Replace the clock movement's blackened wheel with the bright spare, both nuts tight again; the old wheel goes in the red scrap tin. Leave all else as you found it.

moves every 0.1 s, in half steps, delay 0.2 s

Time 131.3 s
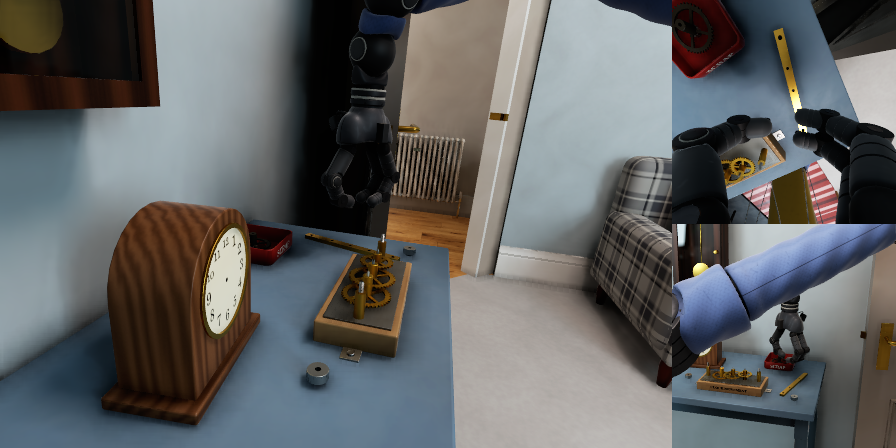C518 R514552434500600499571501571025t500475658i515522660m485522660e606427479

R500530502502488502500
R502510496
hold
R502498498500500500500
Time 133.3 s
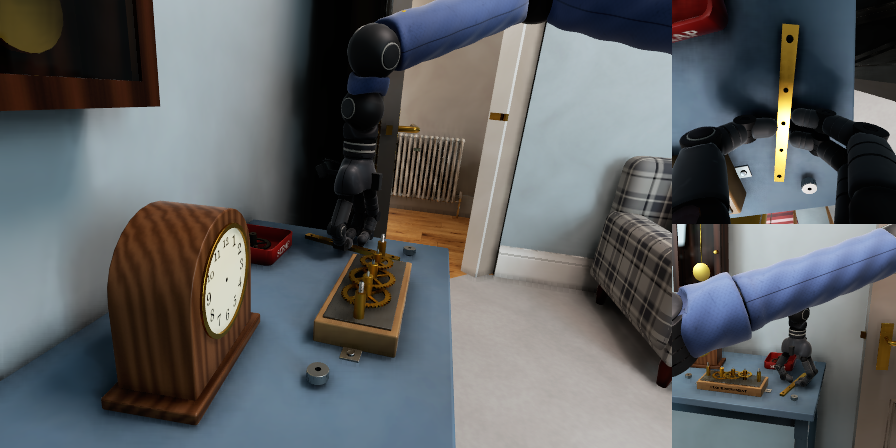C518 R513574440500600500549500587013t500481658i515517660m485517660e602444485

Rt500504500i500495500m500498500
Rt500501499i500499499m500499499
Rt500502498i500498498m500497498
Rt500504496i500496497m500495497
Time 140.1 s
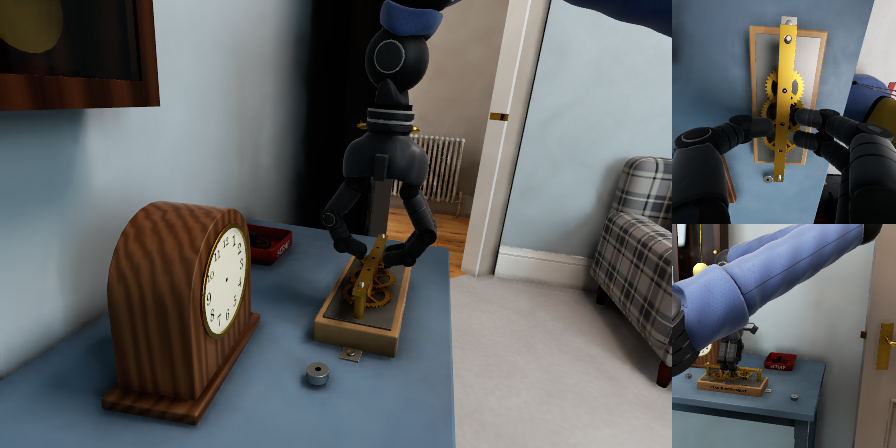C518 R519556385500600500597500475024t500476659i515522660m485522660e578430466

R531464561500482500500e575486538
R544482588500476500500e594502554
R547494599500470500500e599514556
R545496600502468500500e598518554
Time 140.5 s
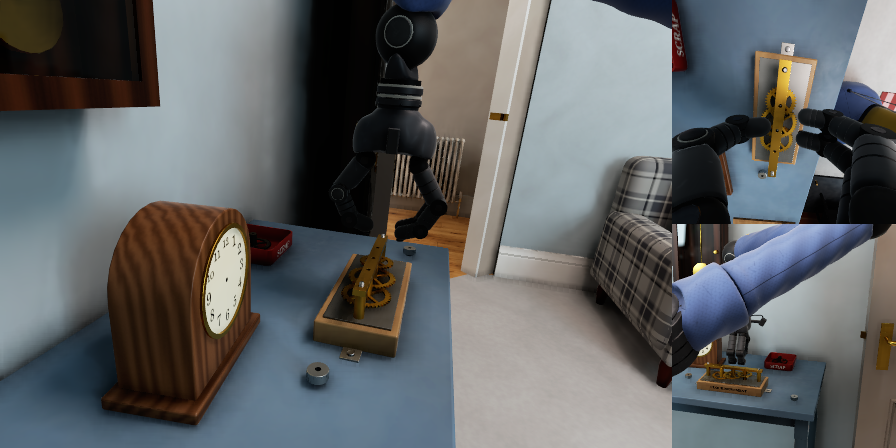C518 R523549394500600500599500484031t500473659i515526661m485526660e587426470

R545496598502470500500e598522548
R547500595502470500500e597526544
R547506595502468500500e595528538
R542526590502468500500
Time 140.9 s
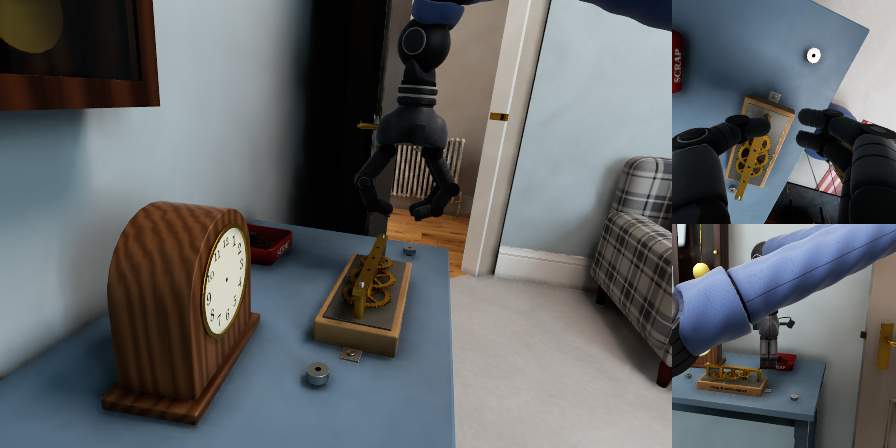C518 R533548416500600499600500507031t500472659i515526661m485526660e610429482

R534550573502472500500
R524562550504478500500
R511556523504486500500
R505538506
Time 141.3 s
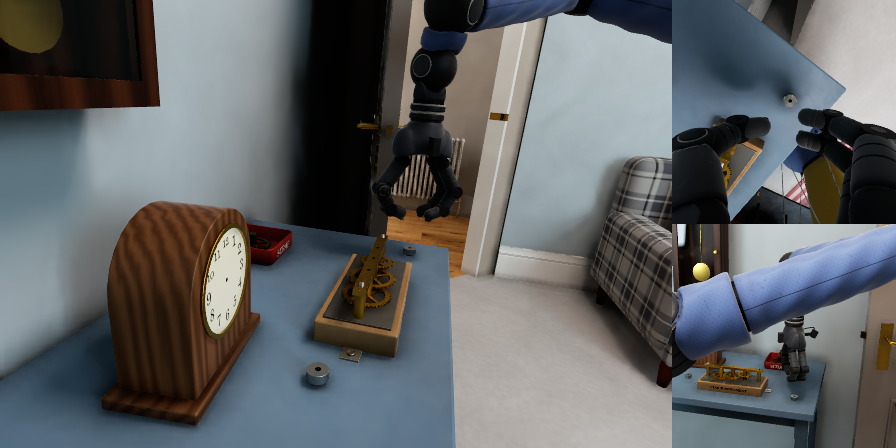C518 R541557435500600499596501529031t500472659i515526661m485526660e628437490

R502514498
hold
R500496498500500500500
Re502498500
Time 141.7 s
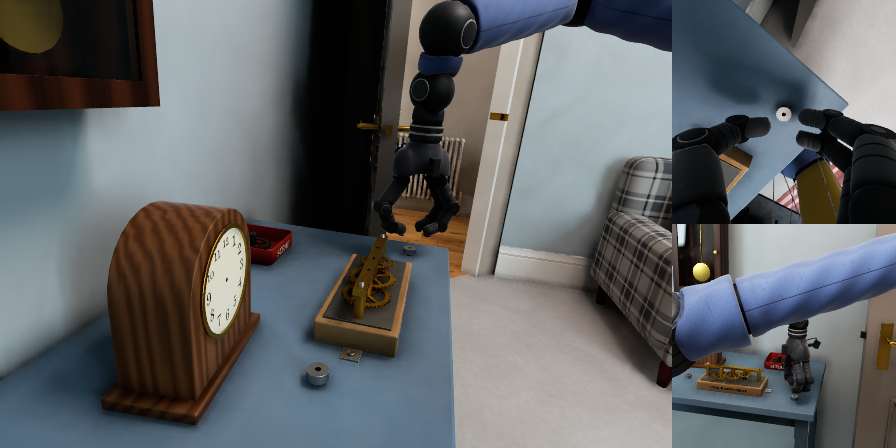C518 R542564437500600500594500534031t500472659i515526661m485526660e628442492

hold
hold
R500514496
R498530496
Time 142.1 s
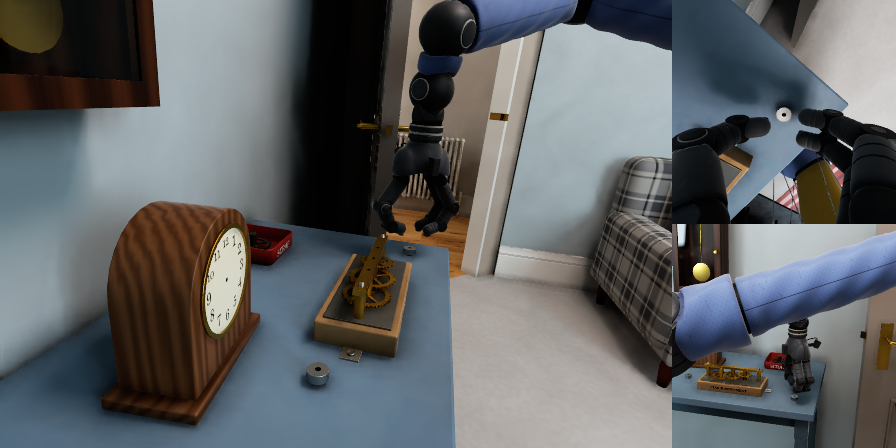C518 R542564437500600500594500534031t500472659i515526661m485526660e628441491

R498538498
R500538498t500507500i500495500m500496500
R502530498m500495500
R502518498i500494500m500495500
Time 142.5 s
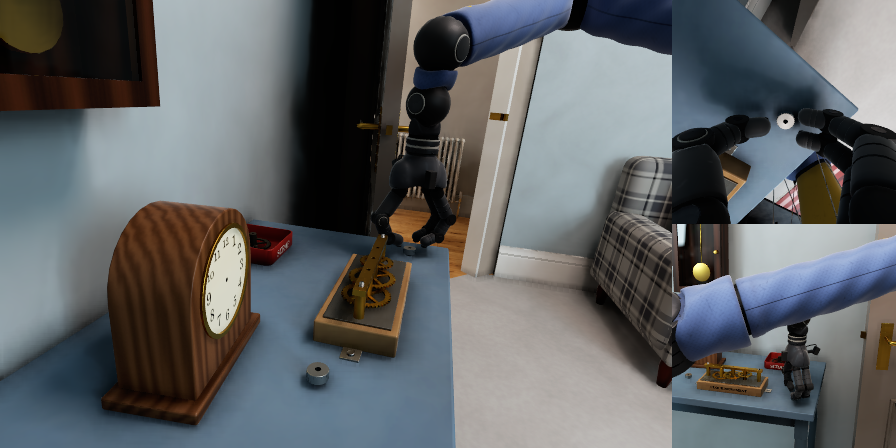C518 R542571437500600500594500534031t500473659i515526661m485526660e625444492

R502508496t500499499i500499499m500500499
Rt500500499i500498499m500499499
Rt500502498i500497498m500497499
Ri500498499m500497500
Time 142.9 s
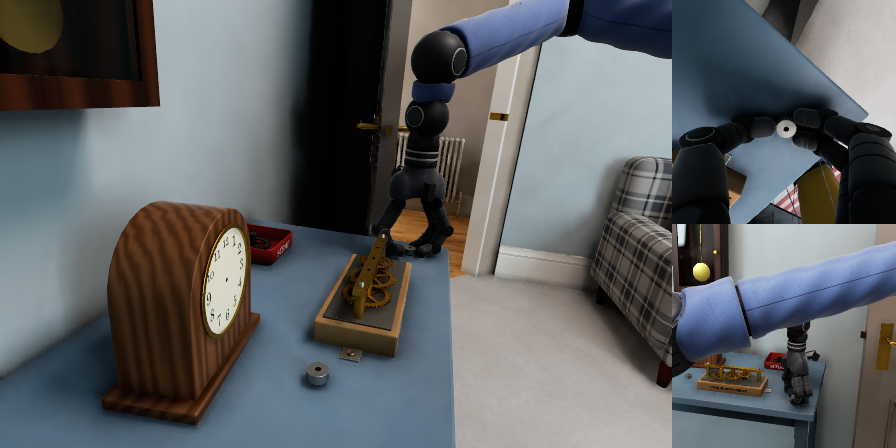C518 R542575436500600500594500534021t500478659i515520660m485522660e624447492

Rt500502501i500498501m500498501
Rt500500501i500496501m500496501
Rt500498501i500501501
Rm500495500
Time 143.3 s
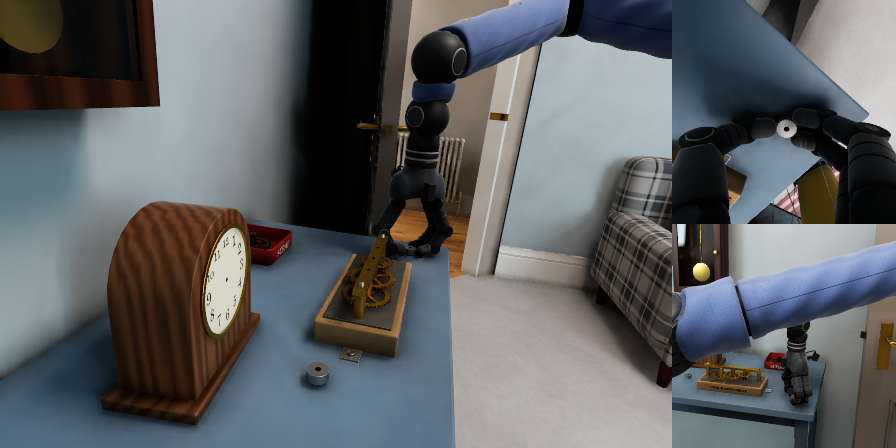C518 R542575436500600500594500534017t500480658i515519660m485520660e624447492

Rt500502499i500499499m500500499
Rt500504499i500496499m500499499
hold
hold
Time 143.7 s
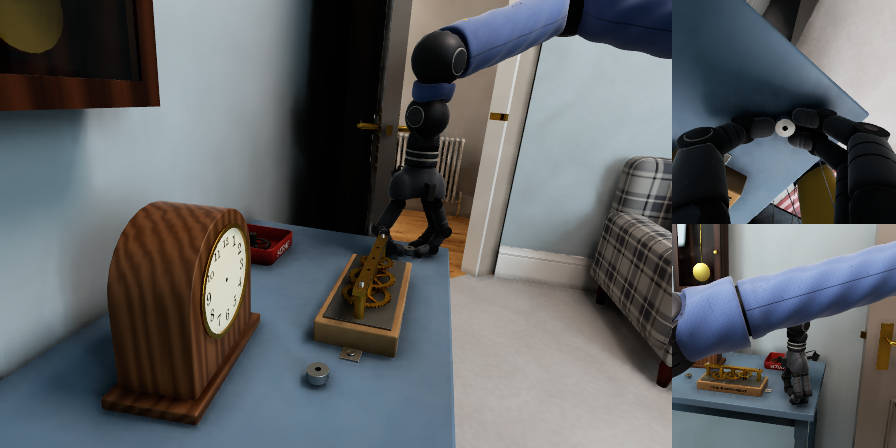C518 R542575436500600500594500534016t500479658i515518660m485516660e624447492

hold
Rt500502499m500498499
Rt500503499i500497499
hold
Rm500498499
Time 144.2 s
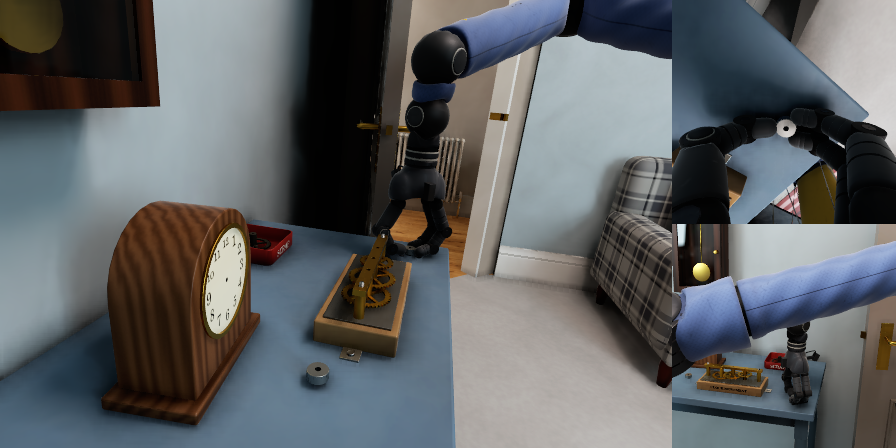C518 R542575436500600500594500534013t500481658i515517660m485516660e624447492

Rt500503499i500497499
Rm500497499
R500494498
R500484498t500504498i500496498e506492499
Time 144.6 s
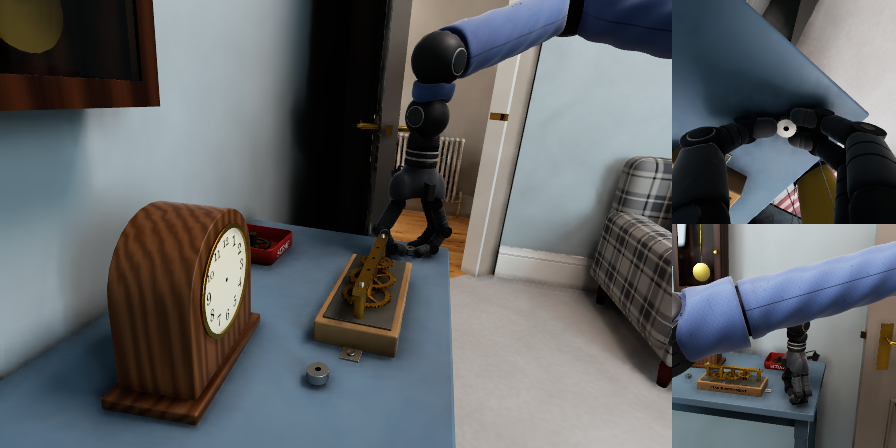C518 R542575436500600500594500534012t500481658i515516660m485516659e624447492

R502474498e508488497
R502468498e512488499
R502468498e512490499
R500478498m500497499
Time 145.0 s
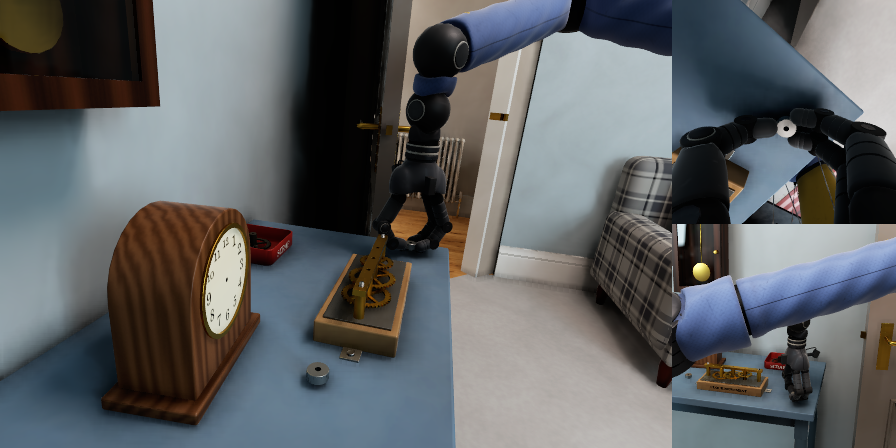C518 R542571437500600500594500534012t500482658i515516660m485516659e625445492

hold
hold
R500474496500484500500t500504498
R499448492500464500500i500496498
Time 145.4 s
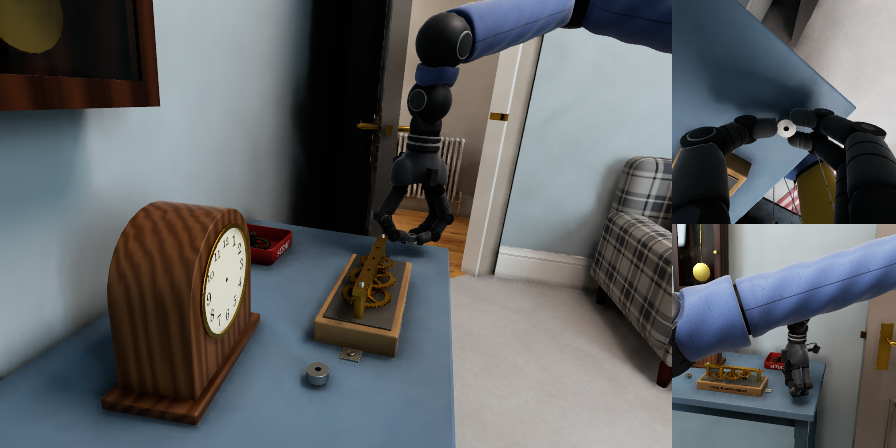C518 R542568437500600500594500534012t500482658i515516660m485516660e626443492

R494434483502438500500e503464490
R487432471502416500500e490456483
R475440458500406498500e474456479
R470454447500404498500e457460475
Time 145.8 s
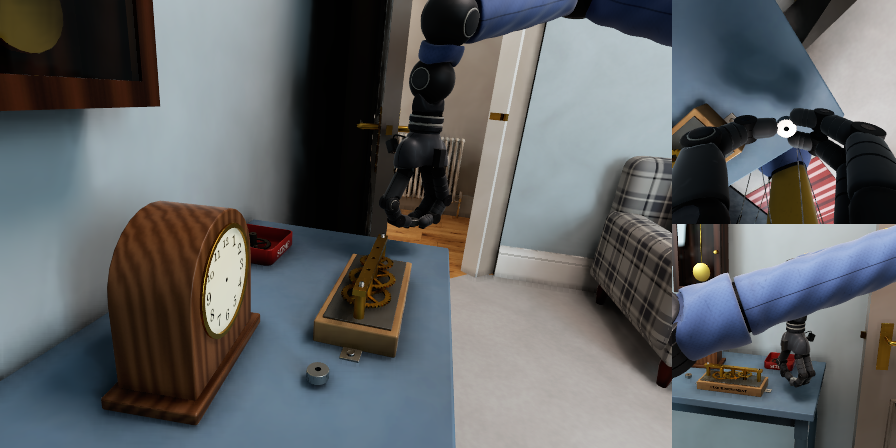C518 R541558434499600500577500564012t500482658i515516660m485516660e627439490

R465472437500404500500e445466472
R462484432500402500500
R464492431500404500500
R462496432500406500500e434480467
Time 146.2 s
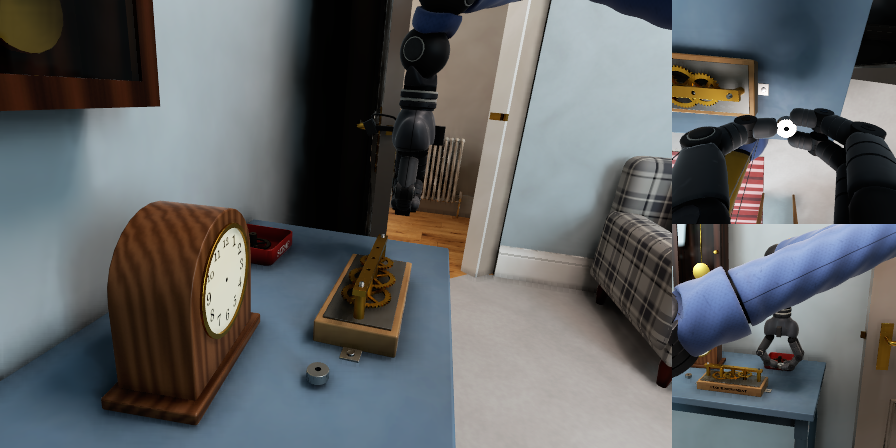C518 R533550423500600500514500599012t500482658i515516660m485516660e618428484

R465502437500420500500e438484469
R472508447500442500500e447494476
R484514468498468500500
R495516489
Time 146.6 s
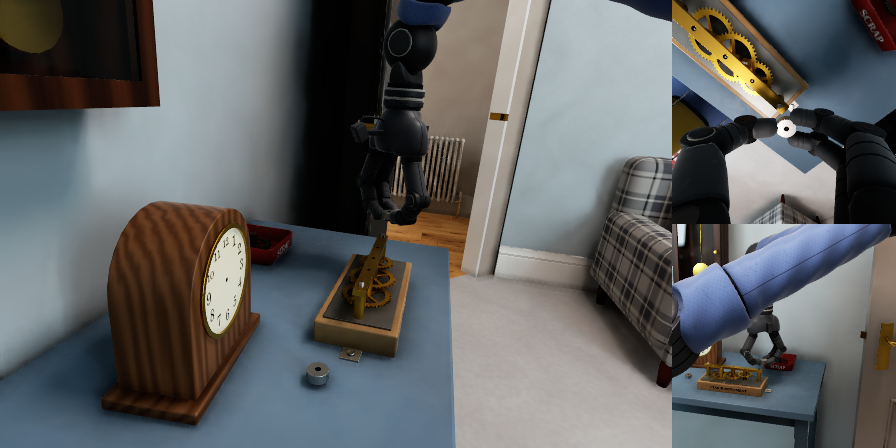C518 R526550409500600501452500588012t500482658i515516660m485516660e602423476

R502510498
hold
R502496496500500502500
hold
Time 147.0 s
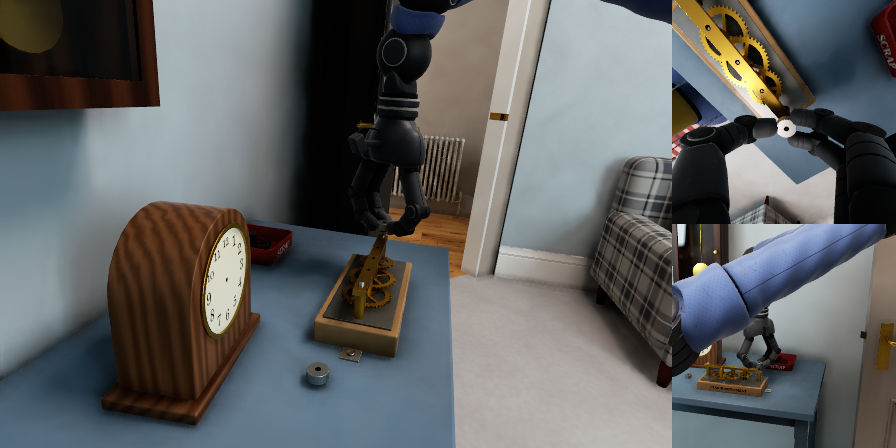C518 R524553407500600500444500583012t500482658i515516660m485516660e597424475

R500498498
hold
hold
R502500498
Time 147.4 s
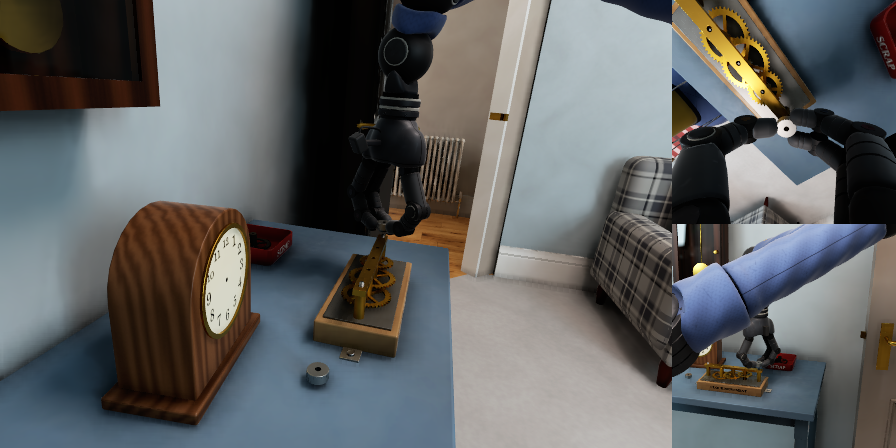C518 R524553406500600500444500583012t500482658i515516660m485516660e597424475

R502502498
R502506500
R502506498
R500504498
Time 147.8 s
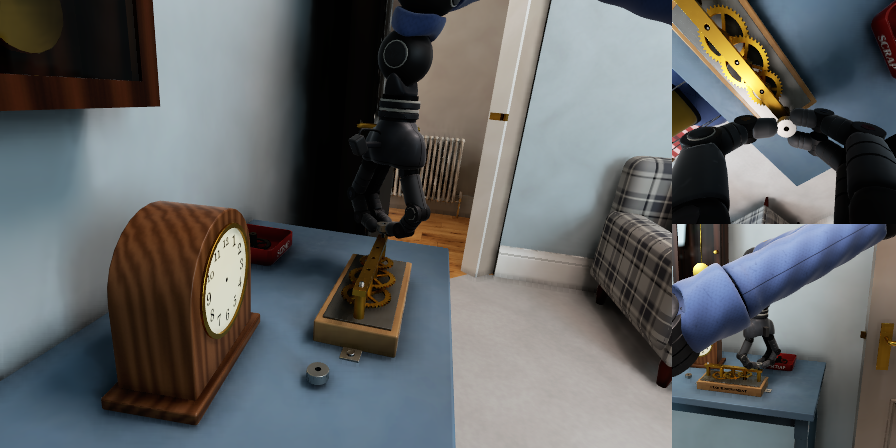C518 R524554407500600500444500583012t500482658i515516660m485516660e597425475

hold
hold
R500498498500540500500t500505498i500496499m500496499
R498498496500580500500i500495498m500496498e498510504
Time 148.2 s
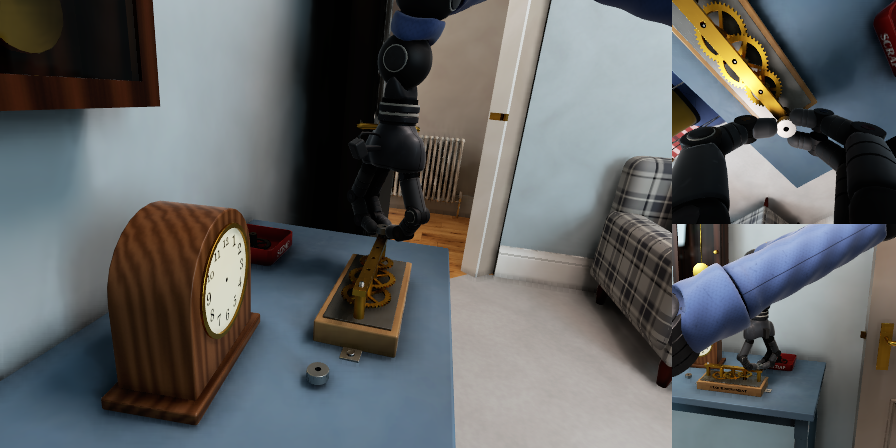C518 R524555407500600500444500583011t500482658i515516659m485515660e597426475

R498498496500594500500t500506497
R498498498500596500500
R498498498500598500500e499514506
R498496498500594500500
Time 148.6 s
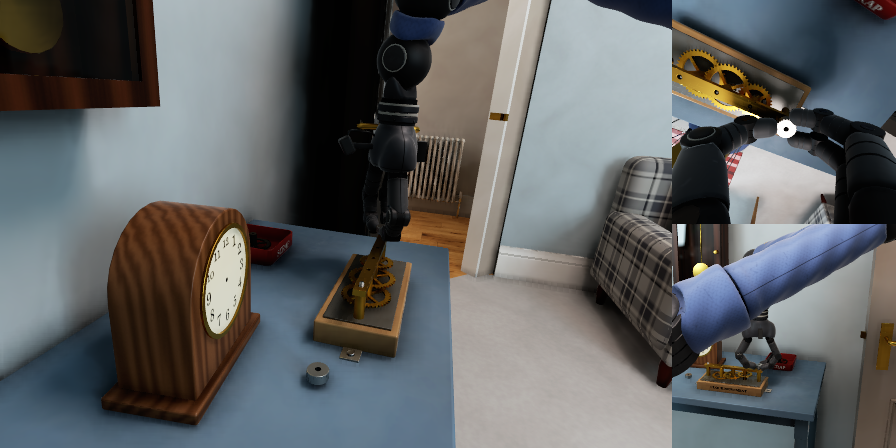C518 R524555407500600500498500600011t500482658i515515659m485515659e596427476

R498496498500594500500
R500498498500596500500e503514508
R500498500500596500500
R500496500500596500500e503514508
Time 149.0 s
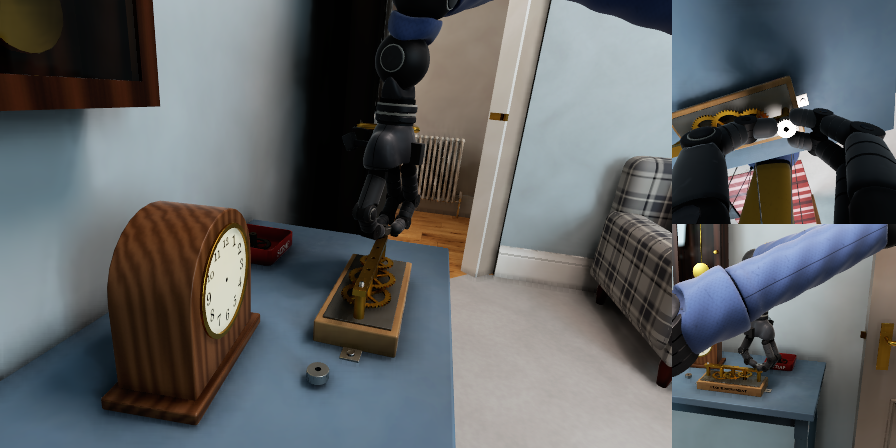C518 R523555407500600500564500577011t500482658i515515659m485515659e596430477

R500498500500596500500
R500498500500596500500e503514508
R502496500500594502500
R502496498500594502500e505512508
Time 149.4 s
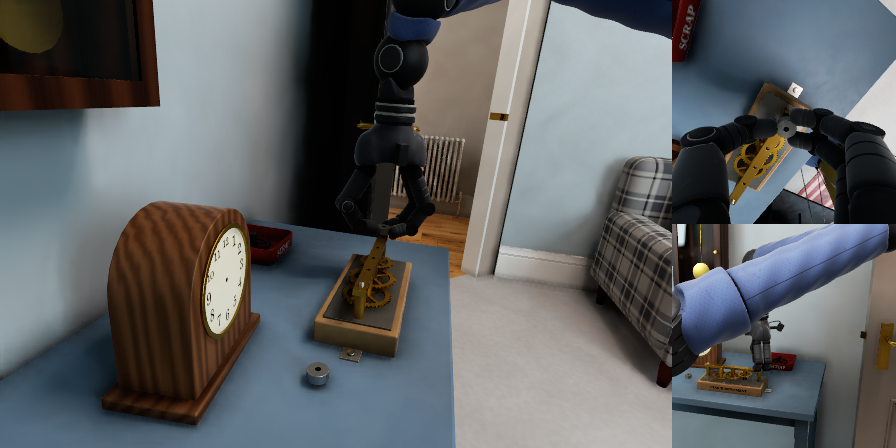C518 R523555407500600500599500514011t500482658i515515659m485515659e596432478

R502498498500596500500
R502496498500596500500e503514508
R502496498500596500500
R502496498500594500500e503514508
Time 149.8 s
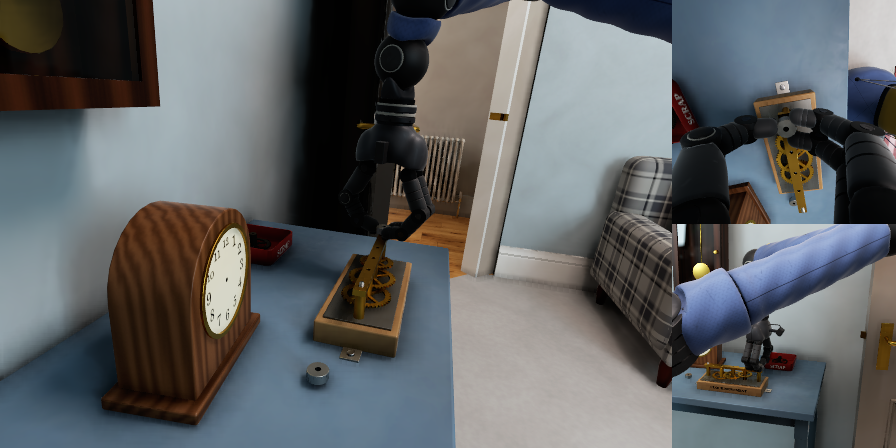C518 R523555407500600500583500445011t500482658i515515659m485515659e596434479

R504496498500594500500
R504498498500596500500e505510508
R502498496500598502500
R502496496500596502500e505514508
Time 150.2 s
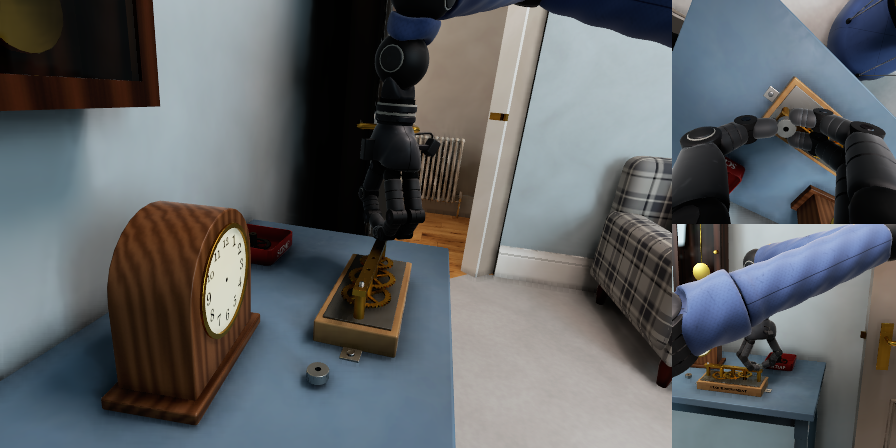C518 R524555408500600500526500403011t500482658i515515659m485515659e596437480

R502496496500594500500
R502496496500596500500e503510506
R502496496500596500500
R502496496500596502500e505514508
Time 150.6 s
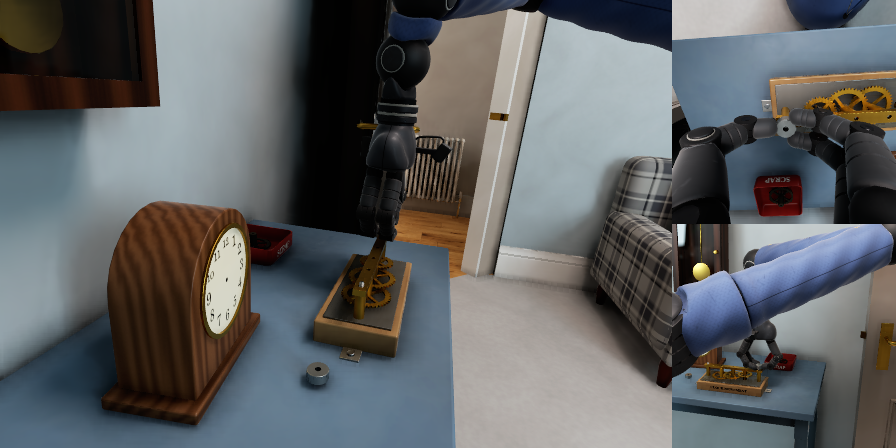C518 R524555408500600500455500411011t500482658i515515659m485515659e597439481

R502496496500594502500e505510506
R501496494500594500500e504488500
R499496494500594500500e501474492
R500496496500584500500t500505498i500497499m500497499e502488496
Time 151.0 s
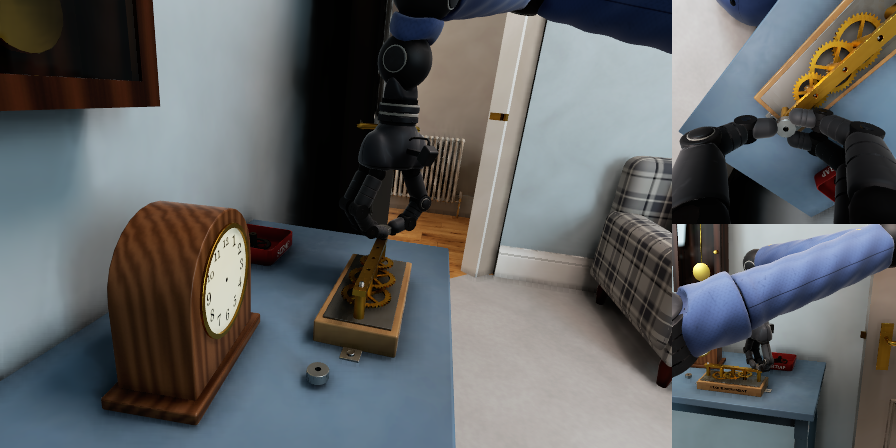C518 R524555407500600500407500463011t500482658i515515659m485515659e597441481

R500496496500554500500t500502500i500499500m500499500e504492500
R500496496500514500500t500499500i500501500m500501500e503480494
R500498498500466500500t500498500i500502500m500502500e505468489
R500498498500428500500t500497499i500504499m500504499
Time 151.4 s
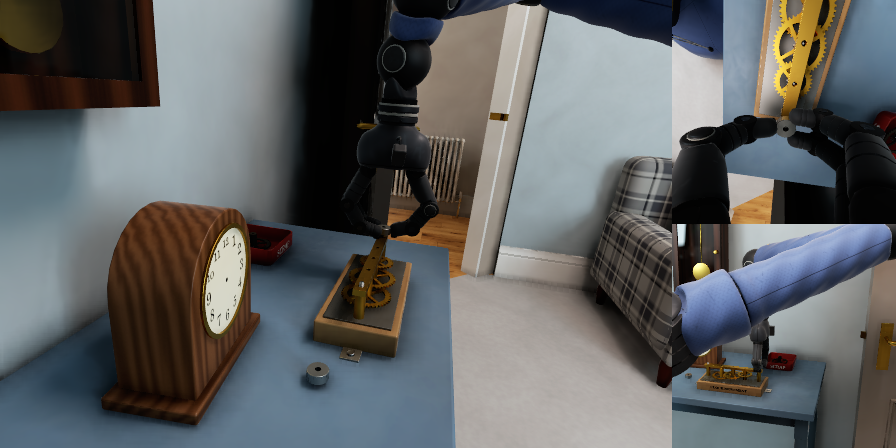C518 R524555407500600500401500512012t500481659i515515660m485515660e597436480

R500498500500412500500t500496500i500505500m500505500e504490498
R500498500500408500500i500504500
R500496500502406500500t500497499i500502500e504492500
R502496498502404500500t500499500i500502500
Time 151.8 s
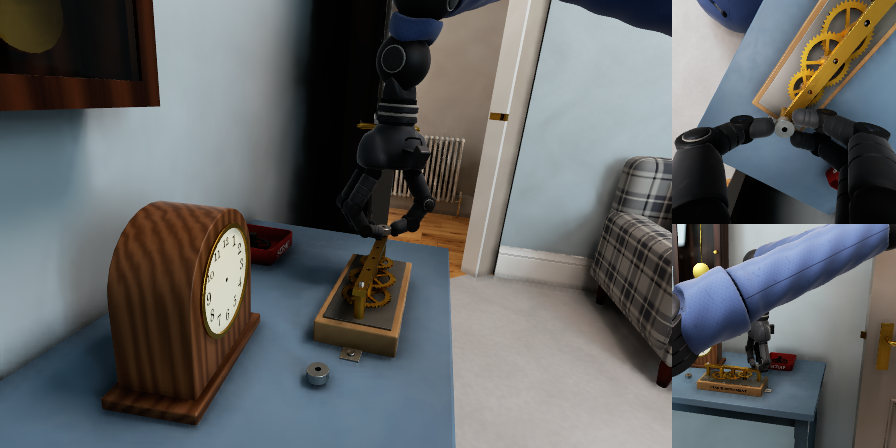C518 R524555407500600500408500461020t500477659i515519660m485520659e597431478

R500496498500404500500t500501500m500501500e501490494
R500498498500406500500e502504502
R500498498502408500500t500501500
R500498498502408500500
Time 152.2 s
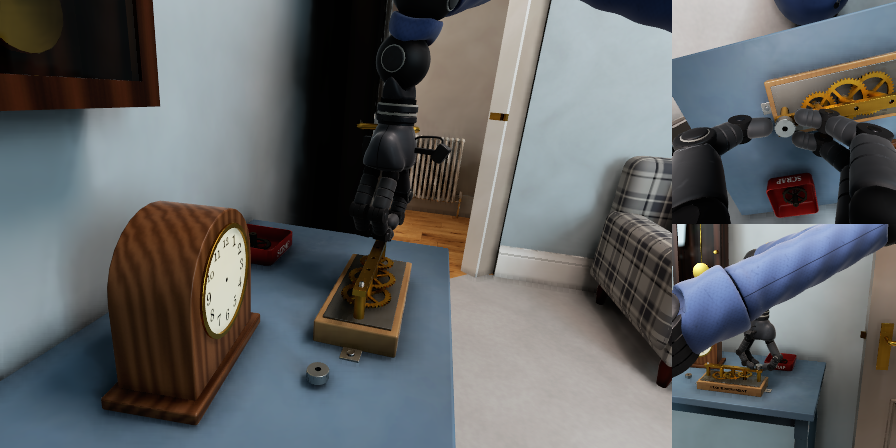C518 R524555408500600500458500409023t500476658i515521660m485521660e597428477

R500496498500406500500
R500496496500404500500e502492498
R500498496502406500500
R498498496502404500500e500490496
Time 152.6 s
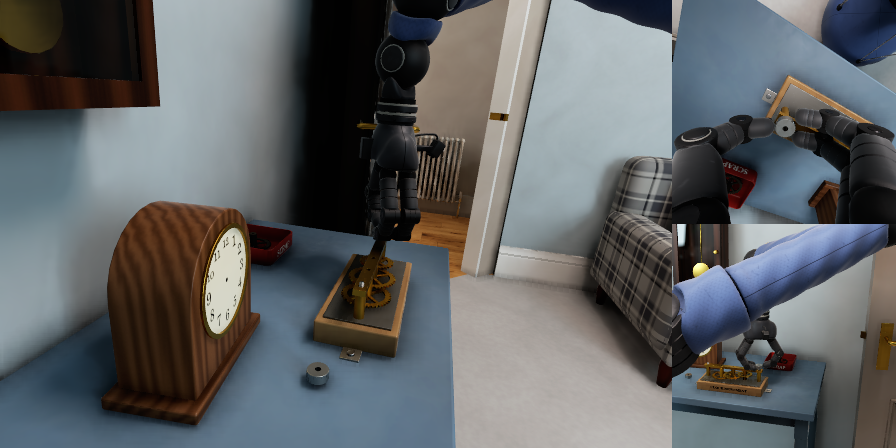C518 R524555408500600500527500404023t500477658i515522660m485522660e597429477

R500498498500404500500
R500496498500404500500e502492496
R502498496500404500500
R501496494502404500500e499490494
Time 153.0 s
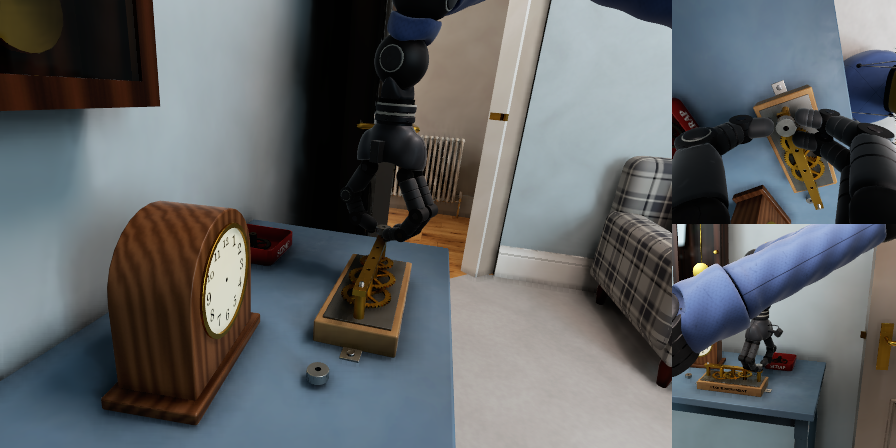C518 R523555407500600500584500446023t500477658i515522660m485522660e597426475

R502496496502406500500
R500496496500406500500e501490494
R502498496500404500500
R502498496500402500500e499490494
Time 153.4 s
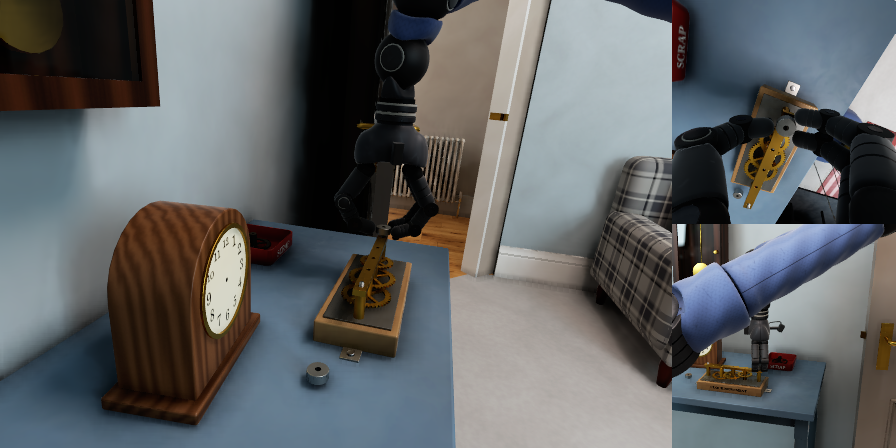C518 R523555407500600500599500515023t500477658i515522660m485522660e596424474

R502498498502406500500
R502496498502406500500
R504498496500404500500e504490496
R504498496500404500500
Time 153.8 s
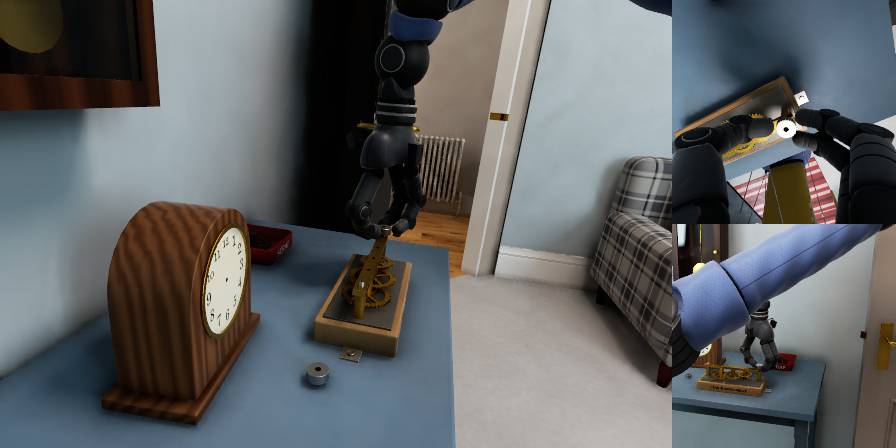C518 R523555407500600501563500577023t500477658i515522660m485522660e596420472

R502496498500406500500
R502496498500406500500t500505500i500495500m500495500e504490496
R502498498502404500500
R502496498502406500500
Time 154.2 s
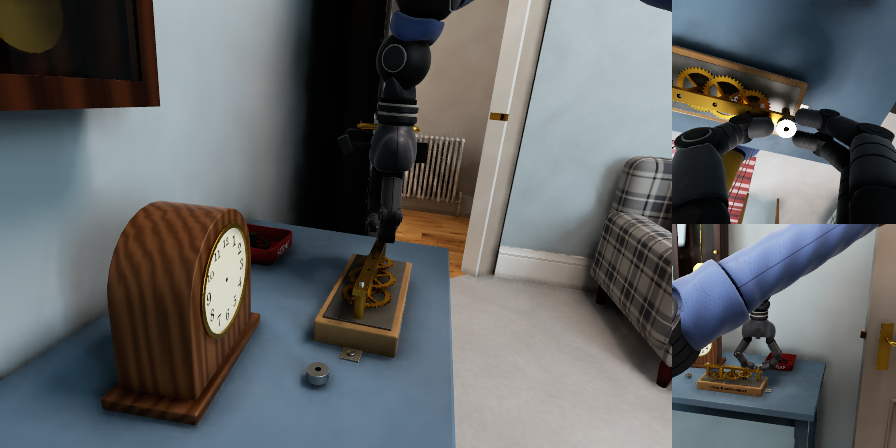C518 R524555407500600500496500600022t500477658i515522660m485521660e596418471

R502498498500436498500t500498500i500495500m500501500
Rt500498500i500495500m500501500
R500498498500496500500t500501499i500500499m500499499
Rt500504499i500499499m500496499e502498500
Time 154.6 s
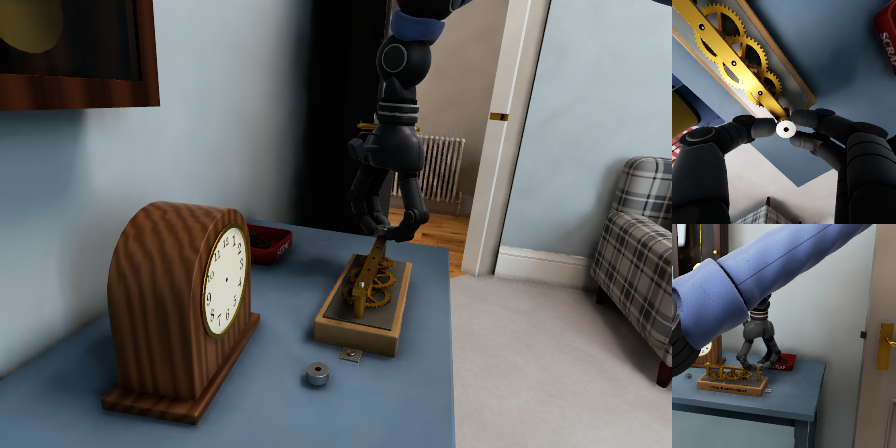C518 R524555407500600500444500583016t500479659i515517660m485518660e596416469

Rt500503499i500500499m500497499
R502496498
Rt500502499i500498499m500497499
Rt500503499
